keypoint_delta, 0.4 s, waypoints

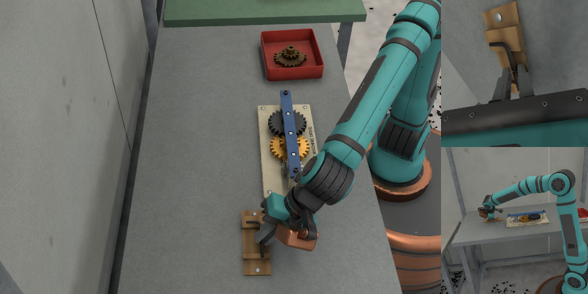R 61 947 601, -54 84 -6, 84 54 0, 13. Camera 971, -3 73 68, 100 4 0

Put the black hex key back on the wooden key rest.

R523419502497499500505504500
